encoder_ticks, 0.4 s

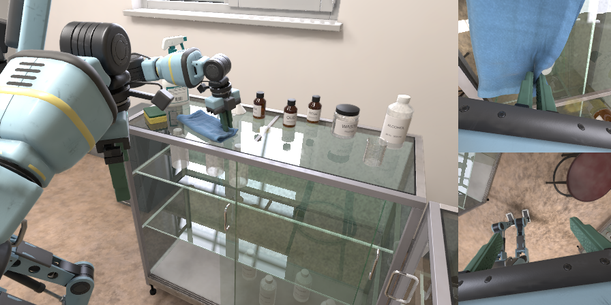R joints 158 65 -87 116 -56 115 -120, 360 -319 1148, 0 1 -100, 0 -100 -1, 110. L joints 127 15 -89 55 89 -90 152, 681 136 983, 15 -1 -99, 91 39 14, 8. Torso joints 376. Camera 406 -809 1453, 25 83 -50, 96 -28 0
3843,2788,1056,3373,1409,3352,677,110,3492,2220,1035,2669,3062,1029,3782,8,376

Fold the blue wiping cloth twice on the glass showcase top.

3842,2788,1055,3372,1408,3352,677,110,3513,2218,1048,2659,3067,1002,3775,8,376
